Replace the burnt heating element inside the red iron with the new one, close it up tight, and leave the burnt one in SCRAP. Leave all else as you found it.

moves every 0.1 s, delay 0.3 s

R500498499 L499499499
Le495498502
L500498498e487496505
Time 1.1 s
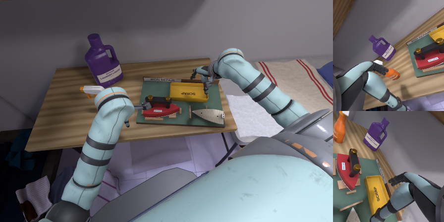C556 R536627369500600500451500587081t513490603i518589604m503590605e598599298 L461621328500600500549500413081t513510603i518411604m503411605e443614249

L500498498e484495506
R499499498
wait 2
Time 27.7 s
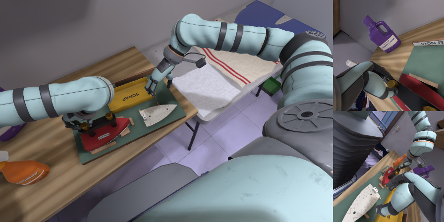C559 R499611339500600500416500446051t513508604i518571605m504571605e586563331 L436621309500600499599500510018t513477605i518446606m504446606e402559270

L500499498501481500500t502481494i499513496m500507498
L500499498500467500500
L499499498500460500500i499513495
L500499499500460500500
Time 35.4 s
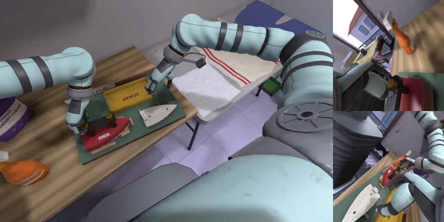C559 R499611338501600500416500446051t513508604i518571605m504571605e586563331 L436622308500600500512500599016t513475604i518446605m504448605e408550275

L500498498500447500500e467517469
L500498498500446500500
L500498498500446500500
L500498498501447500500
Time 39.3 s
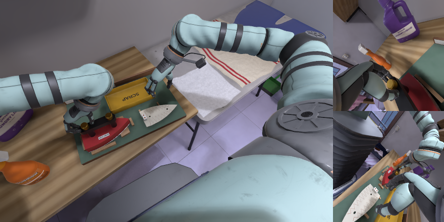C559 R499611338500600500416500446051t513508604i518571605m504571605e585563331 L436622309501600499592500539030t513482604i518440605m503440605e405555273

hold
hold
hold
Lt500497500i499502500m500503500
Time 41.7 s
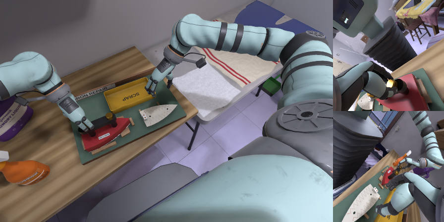C559 R499611338500600500416500446051t513508604i518571605m504571605e586563331 L437621308499600499415500552017t513476604i518447605m503447605e390553261

L501498499501461500500e490482484
L501498499501472500500m500505498
L501498499501483500500
L500498499500492500500
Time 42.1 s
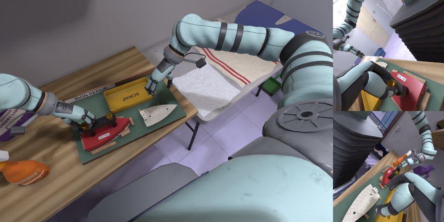C559 R499611339500600500416500446051t513508604i518571605m504571605e586563331 L437621308500600499403500476016t513475604i518447605m504446605e380550247

Lt502489497i499509497m500504499
L500498499500500500500t501491498i499507498m500503499
hold
Lt501493498i500505498m500502499
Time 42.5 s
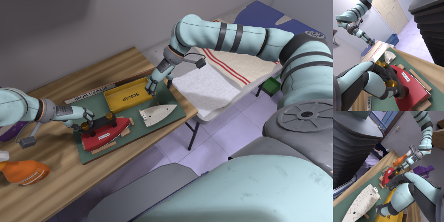C559 R499611339501600500416500446051t513508604i518571605m504571605e585563331 L437622308500600500414500449016t513475604i518447605m503447605e378545245

Lt500497499i500502499m500501499
L500499499500501500500t500501500i500499500m500499500
L500499499500503500500t500501500m500499500
L500498498500507500500t500502500i500498500m500498500
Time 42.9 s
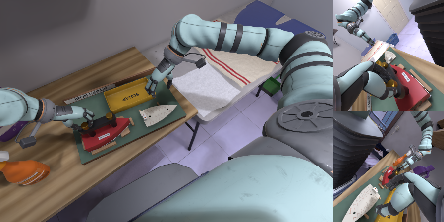C559 R499611339501600500416500446051t513508604i518571605m504571605e586563331 L437622308500600500414500449017t513476604i518447605m503446605e378545245

L500498498500517500500t500502500i500498500m500497500
L500499499500528500500t500505500i500494500m500494500
L500499499500539500500t500504500e511517518
L500499499500546500500
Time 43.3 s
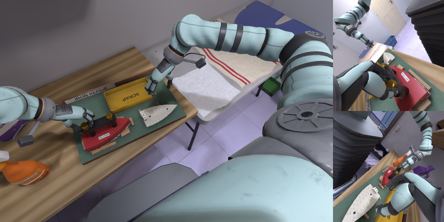C559 R499611339501600500416501446051t513508604i518571605m504571605e586563331 L436622308500600499410500457021t513478604i518444606m503445605e378546245

L500499499500550500500
L501498499500553500500e529505536
L501498499501554500500
L500498499500554501500
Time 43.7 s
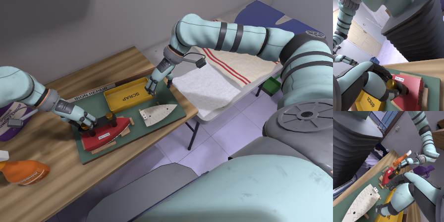C559 R499611339501600500416501446051t513508604i518571605m504571605e586563331 L436621308500600499401501517030t513482604i518439606m503439605e383553252

L500499499500553501500
L499499499501553501500e530496526
L499499499501554501500
L499498499501554502500
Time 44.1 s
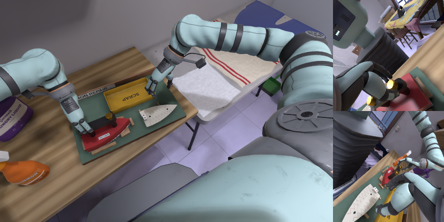C559 R499611339501600500416501446051t513508604i518571605m504571605e586563331 L436621308501600499445501584030t513482604i518439606m503439605e395555266

L499498499501554502500
L500499499501553501500
L500499499500553501500e504499502
L500499499500553501500e499496500
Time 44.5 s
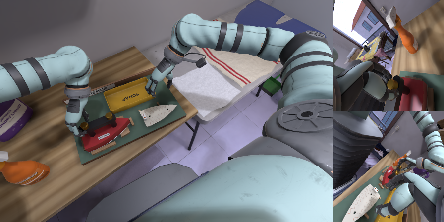C559 R499611338501600500416500446051t513508604i518571605m504571605e585563331 L436621308501600500524500597030t513482604i518439606m503439605e405554273

L500499499501553500500
L500499499501551500500
L499498499500541500500
L499498498500529500500
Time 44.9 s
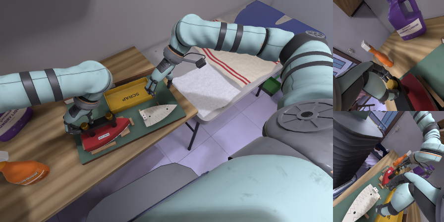C559 R499611338500600500416500446051t513508604i518571605m504571605e585563331 L436621308500600499587500549030t513482604i518439606m503439605e407553275

L500499498500516500500
hold
hold
hold
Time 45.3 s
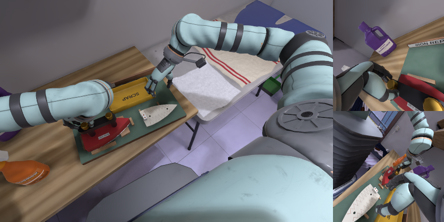C559 R499611339500600500416500446051t513508604i518571605m504571605e586563331 L436621308500600499600500495030t513482604i518439606m503439605e400561269

hold
Lt500494500i500506500m500506500
Lm500510500
L500498499500498500500i500506500m500505500
L500498499500493500500t500495500i500507500m500505500
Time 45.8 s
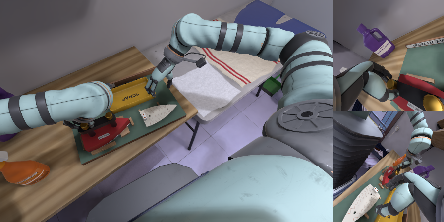C559 R499611338500600500416500446051t513508604i518571605m504571605e585563331 L436621308500600499600500493030t513482604i518439606m503439605e399562268

L500499499500475500500i500502500m501501500
L499499499500456500500t500499499i500504499m501502499
L500499499500447500500t501493498i499507498m500503499
L500498499500445500500t502487496i499510497m500505498
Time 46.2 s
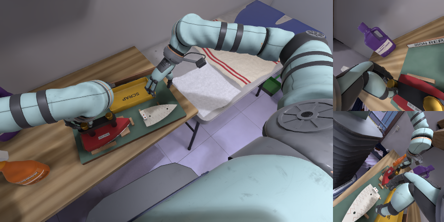C559 R499611339501600500416501446051t513508604i518571605m504571605e586563331 L437621309500600499600500498019t513477605i518445606m503446606e400561269

L499498498500445500500t502486496i499511496
L499498498500446500500t502486496i499512496m500506498
L500498498500446500500
L500498498500447500500
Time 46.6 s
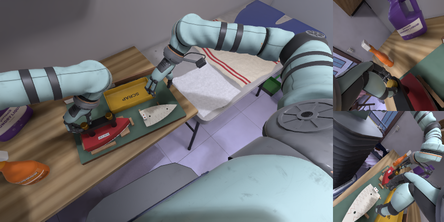C559 R499611338501600500416500446051t513508604i518571605m504571605e585563331 L436621308500600499567500574016t512475604i518446606m503447605e408549276

L500498498500447500500
L500498498500446500500e475509482
L500498498500446500500e469515475
L500499498500447500500e467517469
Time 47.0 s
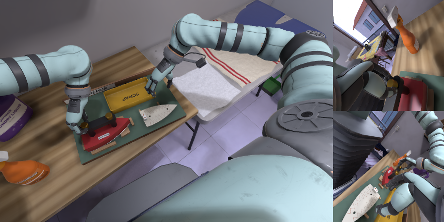C559 R499611338501600500416500446051t513508604i518571605m504571605e586563331 L436621308500600499501501600015t513475604i518446606m503448605e406549275

L500499498500447500500
L500498498501446500500
L500498498501447500500e472495465
L500499499500449500500
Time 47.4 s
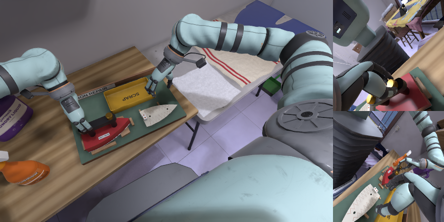C559 R499611338500600500416500446051t513508604i518571605m504571605e586563331 L437621308500600499427500568015t513476604i518446606m503449605e394554264

L500499499500454499500
L500498498501461499500e489482483
L500498498501471500500
L501498499500482500500
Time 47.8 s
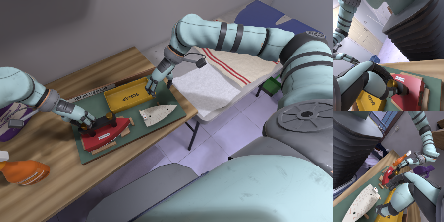C559 R499611339500600500416500446051t513508604i518571605m504571605e586563331 L437621308499600499400499494015t513476604i518447606m503449605e382552250

L501498499500492500500
Lt502487496i500510497m501503499
Lt502488497i500508498m501502499
Lt502489497
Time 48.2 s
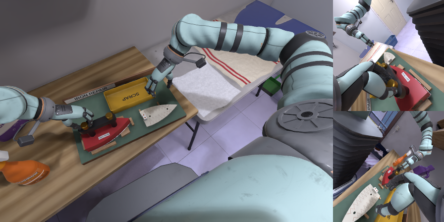C559 R499611339501600500416500446051t513508604i518571605m504571605e586563331 L437621308501600499413500450015t512476604i518447606m503449605e378545245

Lt501492498i499506498m500502499
Lt500497499i500502499m500501499
L500499498500501500500t500501500i500499500m499500500
L500499498500503500500t500501500i500499500m500499500
L500498498500506500500t500502500i500498500m500498500
L500498499500517500500t500502500i500498500m500497500
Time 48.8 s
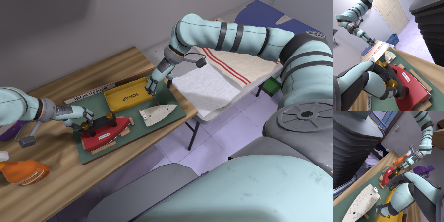C559 R499611339501600500416501446051t513508604i518571605m504571605e586563331 L437621308501600499414500449017t513477604i518446606m503448605e379544245

L500499499500529500500t500505500i500495500m500492500
L500499499500539500500m500492500
L500499499500546500500t500503500m501495500e517514525
L500499499500550500500
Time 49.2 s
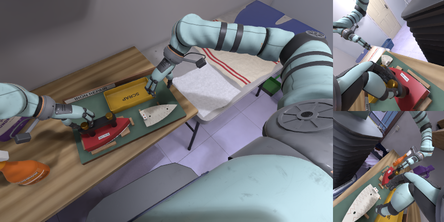C559 R499611339501600500416501446051t513508604i518571605m504571605e586563331 L436621308500600499406500467022t512479604i518443606m503445605e379547245

L500499499500553500500
L500498499501554500500e531501535
L500498499501553501500
L500498499500553502500
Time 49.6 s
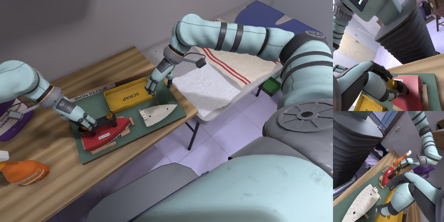C559 R499611339501600500416501446051t513508604i518571605m504571605e586563331 L436621308501600499407501536031t512482604i518439606m504439605e386554255

L500499499500554501500
L499499499501554501500
L499498499501553501500
L499499499501553502500
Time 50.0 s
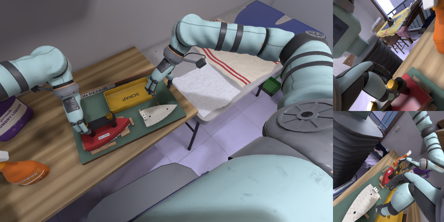C559 R499611338501600500416501446051t513508604i518571605m504571605e586563331 L436621308501600499463501593031t512482604i518439606m504439605e398555268

L499499499501554502500e509498506
L499498499501554501500e504495503
L500498499500553500500e498496499
L500499499500553500500
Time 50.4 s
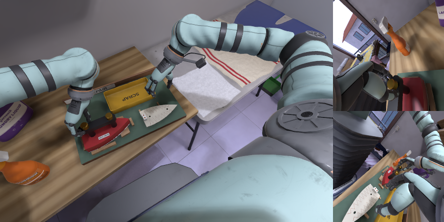C559 R499611338500600500416500446051t513508604i518571605m504571605e585563331 L436621308501600500552500585031t512482604i518439606m504439605e407554275

L500500499500551500500
L500498499501541500500
L499498498501529500500
L499499498500515500500
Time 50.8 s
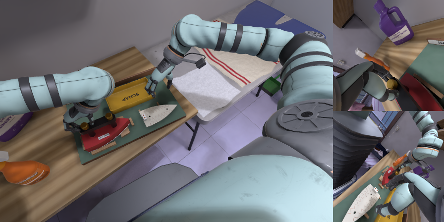C559 R499611338500600500416500446051t513508604i518571605m504571605e585563331 L436621309500600499595500530031t512482604i518439606m504439605e405555273

hold
L501499499500500500500
hold
hold
